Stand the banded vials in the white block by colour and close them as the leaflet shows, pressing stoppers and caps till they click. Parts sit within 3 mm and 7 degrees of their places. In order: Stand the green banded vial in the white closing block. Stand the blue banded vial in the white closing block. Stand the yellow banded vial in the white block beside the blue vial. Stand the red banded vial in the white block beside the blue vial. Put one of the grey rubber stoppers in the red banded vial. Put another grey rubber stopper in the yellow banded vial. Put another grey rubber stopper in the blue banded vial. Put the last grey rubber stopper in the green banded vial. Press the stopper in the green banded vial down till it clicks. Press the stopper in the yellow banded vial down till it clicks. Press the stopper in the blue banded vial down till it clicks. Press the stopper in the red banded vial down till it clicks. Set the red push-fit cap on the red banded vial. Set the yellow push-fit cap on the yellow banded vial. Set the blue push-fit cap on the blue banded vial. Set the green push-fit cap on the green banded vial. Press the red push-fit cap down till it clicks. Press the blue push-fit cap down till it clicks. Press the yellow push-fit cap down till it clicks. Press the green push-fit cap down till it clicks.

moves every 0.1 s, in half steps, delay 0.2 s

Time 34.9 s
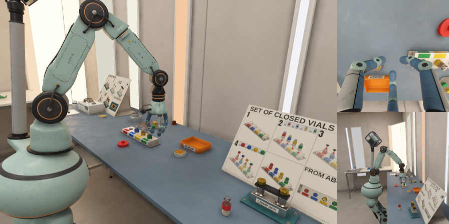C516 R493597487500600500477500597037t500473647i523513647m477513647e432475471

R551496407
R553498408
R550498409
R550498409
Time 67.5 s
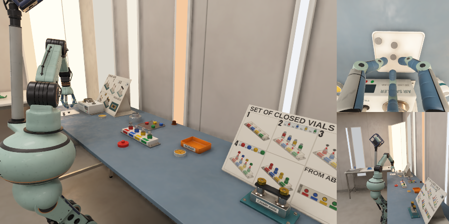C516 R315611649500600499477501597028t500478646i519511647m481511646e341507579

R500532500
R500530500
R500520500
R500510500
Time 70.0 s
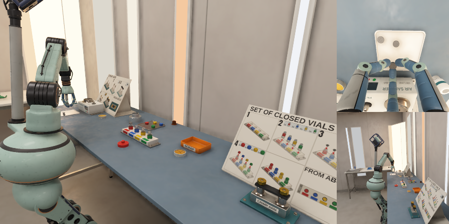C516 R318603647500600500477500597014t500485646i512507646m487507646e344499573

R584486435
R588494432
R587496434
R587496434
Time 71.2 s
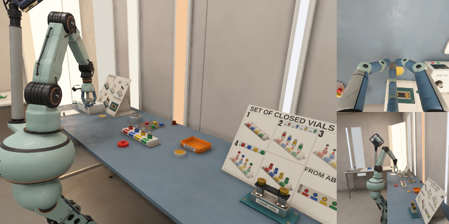C516 R374596604499600500477500597014t500485646i512507646m487507646e370473541

R588496432
R586496435
R587496434
R588496432
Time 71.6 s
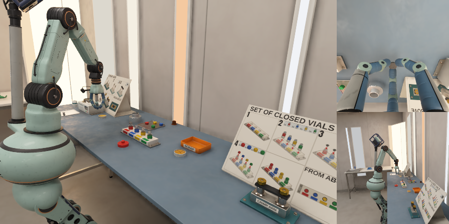C516 R393595590499600500477500597014t500485646i512507646m487507646e374470532

R589498433
R586498435
R587496434
R589496433
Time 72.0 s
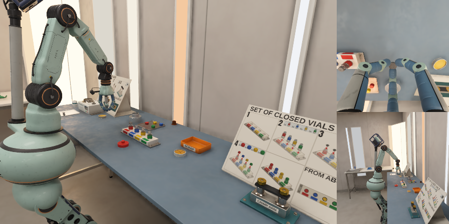C516 R412595575499600500477500597014t500485646i512507646m487507646e378469526

R589498433
R591498434
R588498435
R588496435
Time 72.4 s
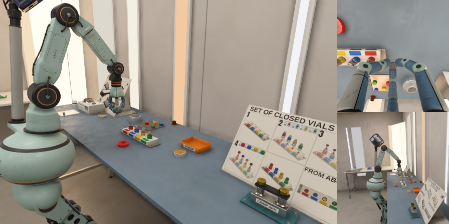C516 R431594560499600500477500597014t500485646i512507646m487507646e384470523

R588496435
R589498433
R589502433
R580510439
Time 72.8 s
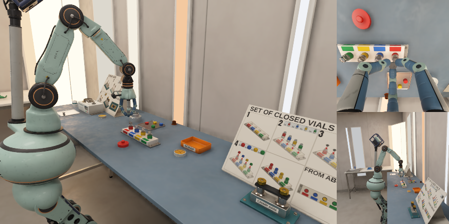C516 R451593545499600500477500597014t500485646i512507646m487507646e393473521

R571522448501500498500
R548532466
R521540486
R504534497
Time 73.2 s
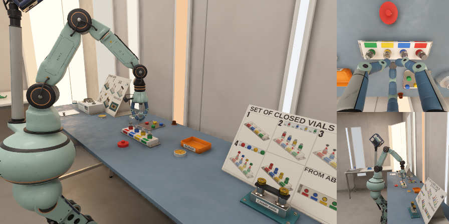C516 R466595534499600500477500597014t500485646i512507646m487507646e402477519

R499518502
hold
R500502500
hold
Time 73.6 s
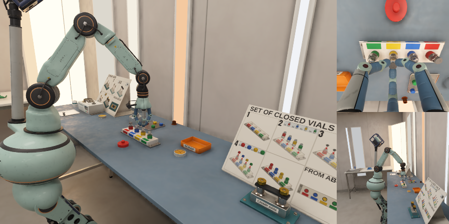C516 R468602532500600500477500597014t500485646i512507646m487507646e407480520

hold
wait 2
R499508502
R497514501
R498514499
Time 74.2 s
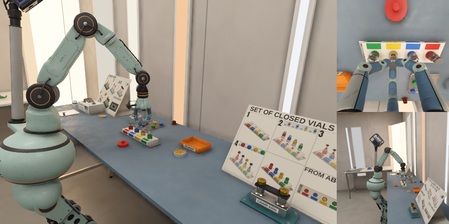C516 R468602532500600500477500597014t500485646i513507646m487507646e407480520

R500512500
R500510500
R500508500
hold
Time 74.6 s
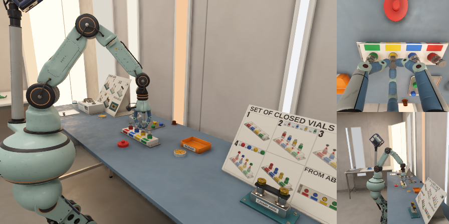C516 R468605532500600500477500597014t500485646i513507646m487507646e408481520

R500502500
hold
hold
R500504500t500506498i491496496m509496496
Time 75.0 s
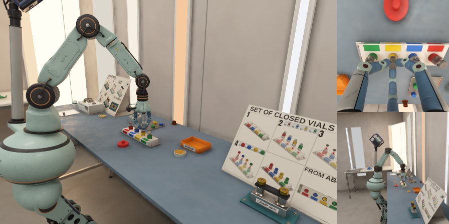C516 R468606532500600500477500597014t500485646i513507646m487507646e409482520

R500506500t500502499i497499499m503499499
Rt500499500i501500500m499500500
R500500500t500497500i503501500m497501500
R500490500t500495500i504502500m496502500
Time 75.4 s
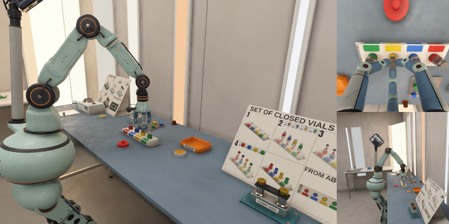C516 R468607532500600500477500597015t500485646i513508646m486508646e409482521

R500476500
R496460503500502500500i503502500
R486452511500504500500t500498500i503502500m498501500
R458464530500506500500m499501500
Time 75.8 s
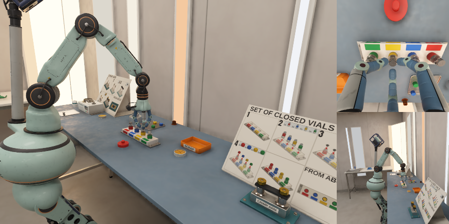C516 R468602533500600500477500597024t500480646i517510646m482510646e406480520

R431478548499506502500
R417490559499504502500
R413496562500504500500
R412500561500504500500
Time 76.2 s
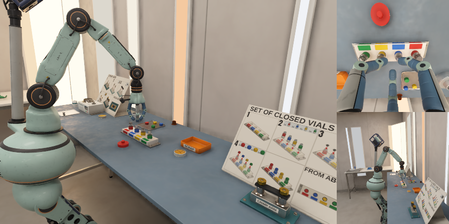C516 R455596542500600500481500598027t500478646i519511646m481510646e395474521

R412502561502504501500
R412502564501506503500
R413500562501506503500
R414502560502504501500
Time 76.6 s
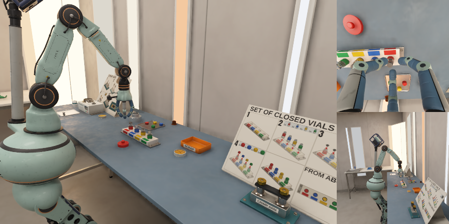C516 R435596555500600499485501599027t500478646i519511646m481510646e385471523

R413502562502504501500
R412502564501504503500
R413500562501506503500
R413500562
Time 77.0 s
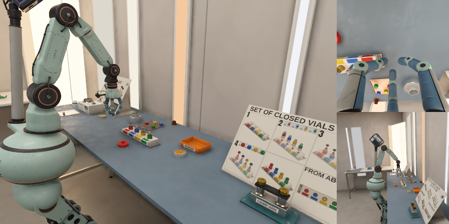C516 R416597568500600499488501599027t500478646i519511646m481510646e378469525

R412502564502504501500
R413502562501506503500
R413502562501506503500
R412502564
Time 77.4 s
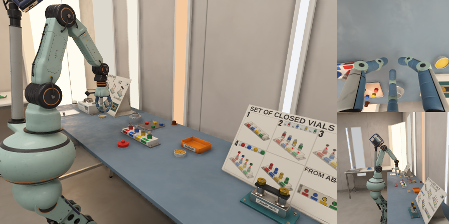C516 R397597581500600499492501600027t500478646i519511646m481510646e374469529

R412502564500504500500
R412502564502506501500
R412502564501506503500
R415502563501504503500
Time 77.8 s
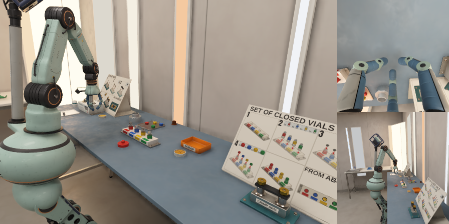C516 R378597595501600500496500600027t500478646i519511646m481510646e370471536

R412504564501504503500
R412504564501504503500
R413502562502504501500
R413502562502506501500
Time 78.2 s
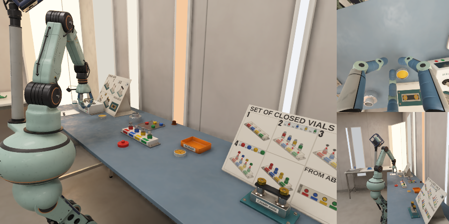C516 R361597606500600499499501600027t500478646i519511646m481510646e366474543

R413502562
R416502561499504502500
R414502560499506502500
R412502561502506501500
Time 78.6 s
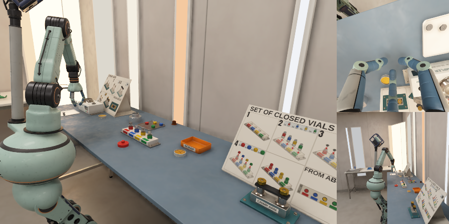C516 R340598621500600499503501600027t500478646i519511646m481510646e356481556

R413504562502504501500
R413506562502504501500
R416512561502504501500
R427526553502504501500
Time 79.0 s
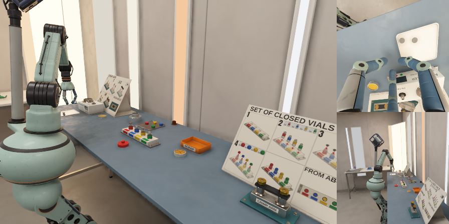C516 R320598635500600499507501600027t500478646i519511646m481510646e346491566

R443540539502506501500
R469546522
R489542508502504501500
R500526500
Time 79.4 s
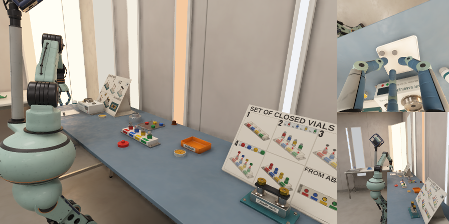C516 R308606644500600499510500599027t500478646i519511646m481510646e338502574

R501512498
hold
hold
hold
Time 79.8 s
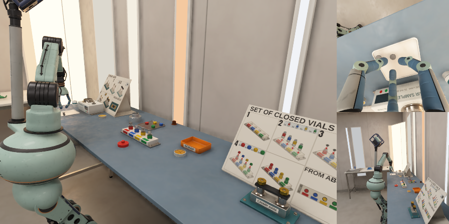C516 R308609644500600500512500599027t500478646i519511646m481510646e337503575

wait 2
R500514500
R500528500
R502534501
R500534500
R500532500
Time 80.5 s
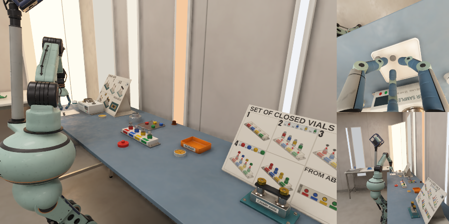C516 R308613644500600500512500599027t500478646i519511646m481510646e337505577

R500528500
R501520498
R500508500
hold
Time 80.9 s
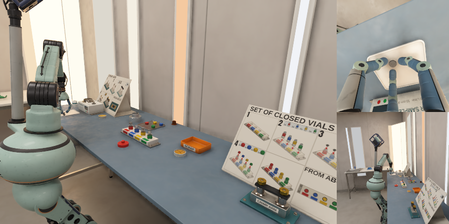C516 R308620644500600500512500599027t500478646i519511646m481510646e336508578

Rt500499501m499501501
Ri500500501
hold
Rt500505500i496498500m504498500
Ri496497500
Rt500506500i495497500m505498500
Rt500505500i496497500m504498500
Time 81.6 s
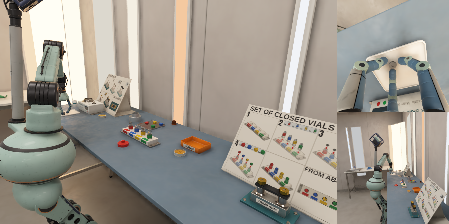C516 R308620644500600500512500599024t500480647i518510647m482510647e336508579

Rt500505500i496498500m504498500
Rt500501500i499500500m501499500
Rt500504498i494497497m505497497
Rt500507496i490494494m510494494
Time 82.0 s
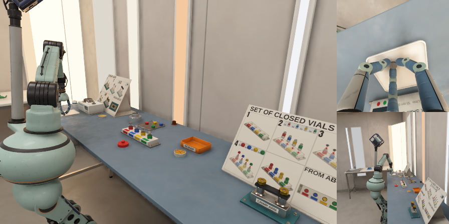C516 R308620644500600500512500599016t500485647i514508647m486509647e336508578

R500502500t500510495i487492493m513492493
R500494500i488493493
R500482500m511493494
R500462500500498500500
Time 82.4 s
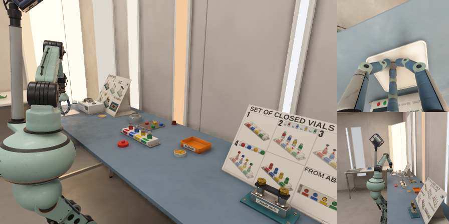C516 R308620644500600500512500599014t500486646i513508646m487508646e336508578

R503442499500496500500m511494494
R516426490500496500500
R533418478500494500500
R556432463497494501500
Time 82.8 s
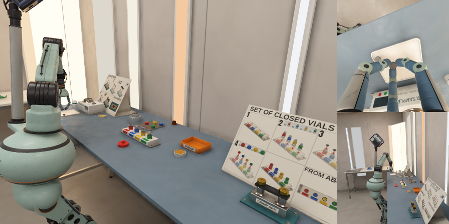C516 R308610643500600500510500600013t500486646i513508646m487508646e337504576

R575456448497496501500
R588476441500496500500
R588490439500496500500
R588496439498494499500
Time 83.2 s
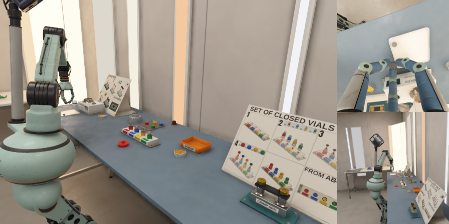C516 R325597632499600500505500600013t500486646i513508646m487508646e349488563

R590498440
R589496442498496499500
R593496439498494499500
R591496438499494497500
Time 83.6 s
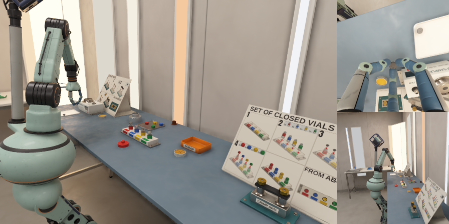C516 R344597619499600500502500600013t500486646i513508646m487508646e358480553

R591496438499496497500
R588496439498496499500
R588496439498494499500
R591496438500494500500i489493494
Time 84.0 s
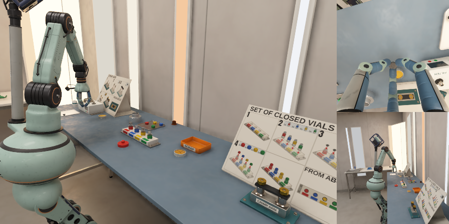C516 R362596607499600500498500600013t500486646i513508646m487508646e364475545

R589496442500496500500
R590496440499496497500
R591498438499494497500
R593498439
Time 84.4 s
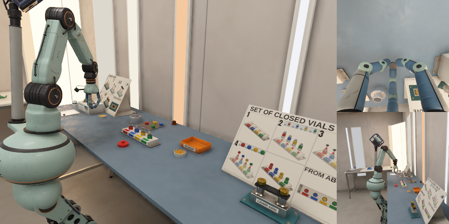C516 R384595592499600500494500600013t500486646i513507646m487508646e371471533

R592496441498496499500
R590496440498494499500
R591496438499494497500
R594496437499494497500
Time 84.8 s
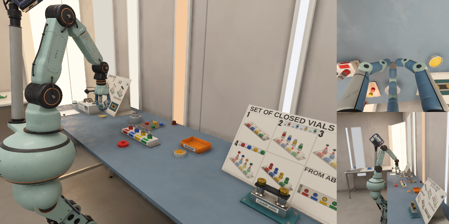C516 R404595579499600500490500599013t500486646i513507646m487508646e375469527

R590496440
R592498441498496499500
R592498441498494499500
R593498439499494497500
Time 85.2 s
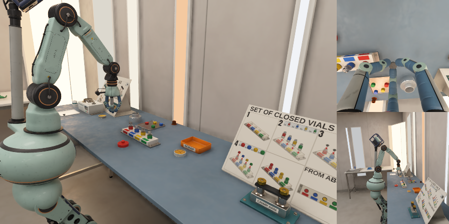C516 R424594565499600500486499599013t500486646i513507646m487508646e380470524

R593498439499496497500
R592498441499496497500
R592502441498494499500
R577514449498494499500
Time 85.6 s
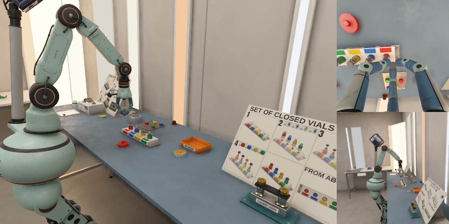C516 R444593552499600501482499598013t500486646i513507646m487508646e389472523

R563528458499496497500
R536538478499496497500
R512540495498496499500
R501526503
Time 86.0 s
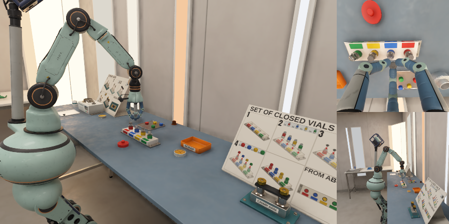C516 R458599543499600500479500598013t500486646i513507646m487508646e399476523

R499512502
hold
hold
Rt500510495i490493494m510493494
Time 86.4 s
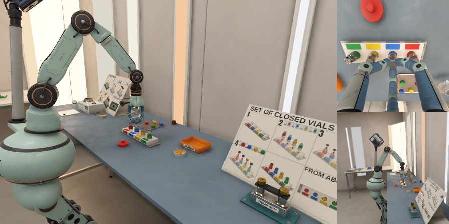C516 R458602543499600500478500597013t500486646i513507646m487508646e401478524

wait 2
R501506498
R503512499
R503512499
R500510500
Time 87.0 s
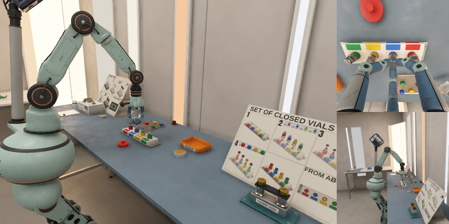C516 R458603543500600500478500597014t500486646i513507646m487508646e402478524

R498510499
R500510500
hold
hold
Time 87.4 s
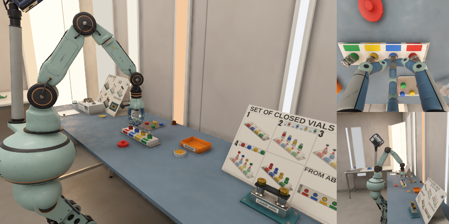C516 R458606543500600500478500597014t500486646i513507646m487508646e403479524

hold
R500504500t500507497i492495496m508495496
R500506500t500502499i497498499m503498499
Rt500499500i501500500m499501500
R500500500t500497500i503502500m497502500
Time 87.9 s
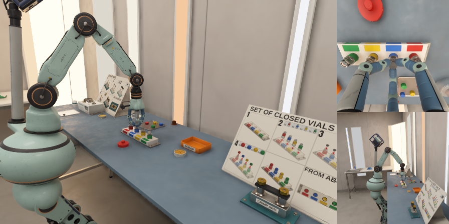C516 R458606543500600500478500597014t500486646i513507646m487508646e404479525

R500490500t500495500i504503500m496502500
R499476502t500493500i505504500m494503500
R494462504500502500500t500495500i503502500m496502500
R485452508500506500500
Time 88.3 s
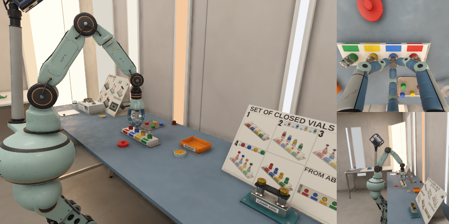C516 R458605543500600500478500597022t500481647i517509646m484509646e402478524

R458462526500508500500
R430478546500508500500
R414490556500506500500
R412498556500506500500
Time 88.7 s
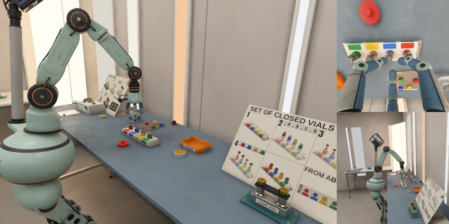C516 R453597546500600500481500598028t500478647i519511646m481511646e395475523

R412502556502508501500
R411502558501508503500
R412500556501508503500
R412500556502508501500
